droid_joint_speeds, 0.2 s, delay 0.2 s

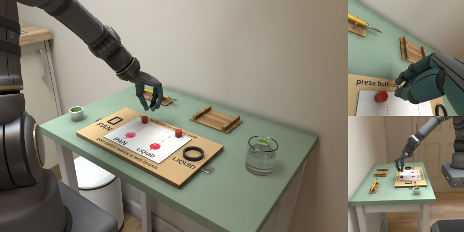R joints -54 22 -32 112 -36 36 89, 491 107 869, 0 0 -100, 81 -59 0, 3, tips 13 32 104, 21 47 106, 5 48 105. Torso joints 479. Base. Camera -77 -404 1248, 71 53 -47, 60 -80 1

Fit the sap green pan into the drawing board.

[0.54, 0.30, -0.05, -0.39, 0.30, 0.07, -0.22, 0.48, -0.001, 0.006, -0.001, -0.005, 0.003, -0.005, 0.000, 0.000, 0.000, 0.000, 0.000, 0.000, 0.00]
